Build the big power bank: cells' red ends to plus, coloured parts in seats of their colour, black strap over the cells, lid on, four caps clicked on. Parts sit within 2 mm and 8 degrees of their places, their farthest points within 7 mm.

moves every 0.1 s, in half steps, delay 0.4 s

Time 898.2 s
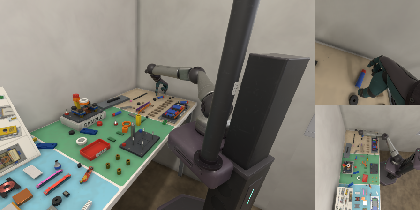C524 R514611558500600500578500563050t515502624i515591625m506543574r490540566l478539560e562554482

hold
hold
Rt500506500i500493500
Rt500502500i500497500
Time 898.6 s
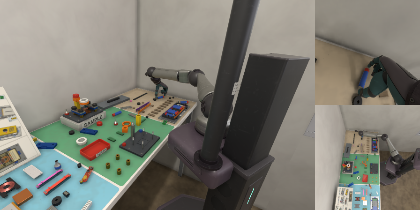C524 R514616558500600500578500562050t515502624i515591625m506543574r490540566l478539560e562556482

Rt500507500i500493500m500500499r500500499l501500499
Ri500494500m500501500r500500501l501500500
Rm500500501
Rt500502500i500497500m500500501
Rt500507500i500493500m500500498r500501498l500500499
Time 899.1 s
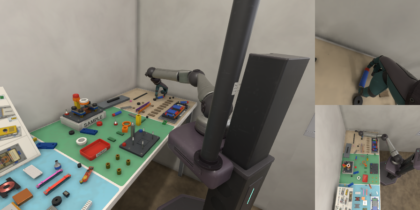C524 R514616558500600500578500562042t515507624i515585625m506543574r490540565l479539559e562556482

Rt501512500i501488500m500500497r500500497l500500497
R500496500m500500497r500500497
R500486500500496500500t501513499i501488499m500500497r500500497l501500497
R501474497500492500500m500500497r500500497
R504460488500482500500t500512499m500500497r500500497l500500498
R505454479500472500500m500500497r500500497l500500498
R508454463500464500500
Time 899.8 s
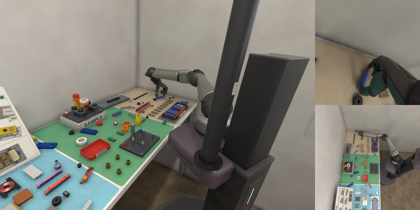C524 R514616559500600500578500562040t515508625i515584626m506544572r490540563l479539557e562556482

R510460452500458500500m500500497r500501497l500501498e583472487
R512470440500456500500
R515478435500454500500m500500497l500501498
R514484433500454500500r499501499
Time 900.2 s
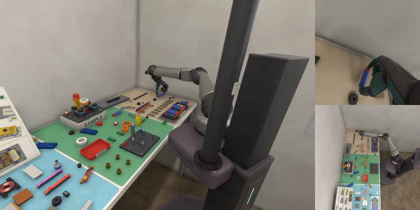C524 R514610556500600500570500572040t515508624i515583625m506544568r491540560l479539554e569551481

R515488431500454500500e582488474
R513492431498456501500m500501499r499501499l500501499
R513496429498456501500
R513498429498456501500
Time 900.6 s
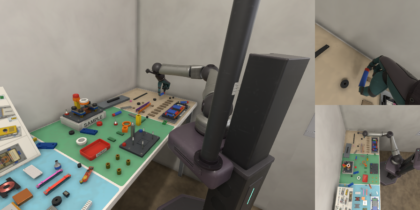C524 R516605546500600500548500588040t515508624i515583625m506544564r491541557l479541552e585546478

R513498429500454500500r500501499e571498466
R515498431500454500500e570504464
R515498431500454500500e567508463
R513498431500456500500
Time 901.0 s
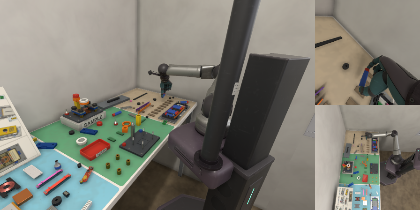C524 R518604534500600500522500597041t515508624i515583625m506545563r490542556l478542551e598544472

R513498431500456500500
R513498431498456501500
R513498431498454501500e558510455
R513500431498454501500e556516456
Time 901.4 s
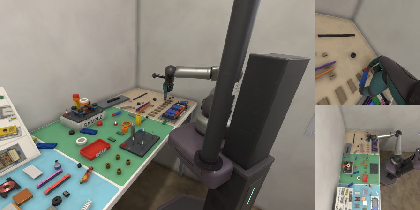C524 R521604522500600500494500600041t515508624i515583625m506545563r490543556l478542551e611545466

R513500431500454500500e554518455
R513498431500456500500e553516453
R513500431500456500500e548520455
R513500431498456501500
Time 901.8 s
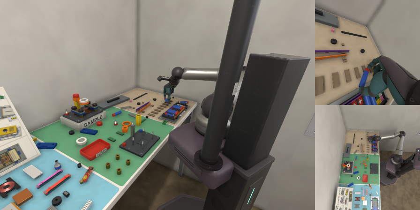C524 R523604510500600500467500594041t515508624i515583625m506545563r490543556l478542551e621546458

R513502431498454501500
R513504429500454500500
R511506432501456502500
R511510436500458500500e532528461
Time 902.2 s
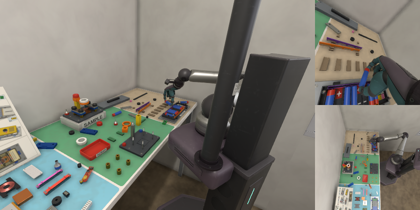C524 R526604498501600500443500582041t515508624i515583625m506545563r490543556l478542551e629549450

R510514445498462501500e523536470
R507516461498470501500
R504516475500480500500
R502510489500488500500
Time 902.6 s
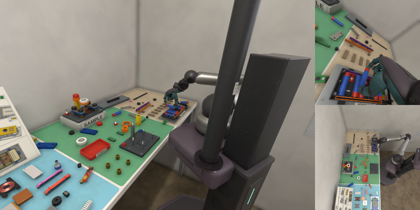C524 R528605486500600501422500563041t515508624i515583625m506545563r490543556l478542551e636552442

hold
R501500497
hold
R499500498
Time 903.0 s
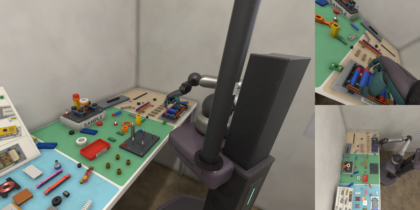C524 R529608480500600500413500549041t515508624i515583625m506545563r490543556l478542551e638557439

hold
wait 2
R500500500
hold
hold
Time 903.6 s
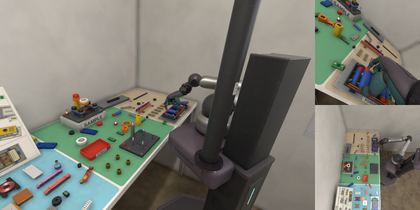C524 R529608480500600500412500547041t515508624i515583625m506545563r490543556l478542551e638557439

hold
R500508500
R498518501501500502500
R498522501
R499520498
R499512498
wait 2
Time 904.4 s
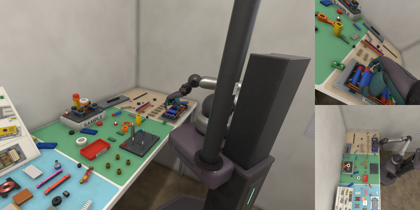C524 R529610480499600500412499547041t515508624i515583625m506545563r490543556l478542551e638559439

R499502498t501509500i501491500
R499500498t500503500i500497500
R496490499t500499500i500501500
R489478504499500498500t500497500i500503500e492488513
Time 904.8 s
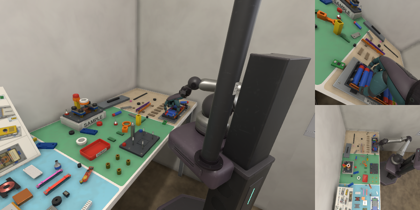C524 R529612480499600500412499547041t515508624i515583625m506545563r490543556l478542551e638559439

R471476515t500495500i500505500e473486537
R454484525t500494500i500507500m500499505r500500503l500498504e460486555
R445494531t500497500m500498507r500499503l500499503e454488561
R449502529m500498507r500498507l501498506e455498557
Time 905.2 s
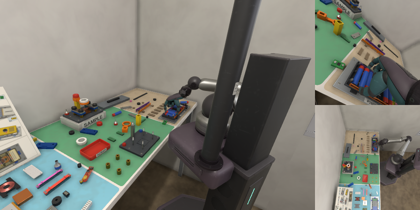C524 R528611480499600500412499548044t515506624i515585625m506545563r490543556l478542551e638558440

R464508519t500501500m500500506r500499504l501499504
R484516508l500500503
R496522499m500501503r500500502l500500502
R499522498
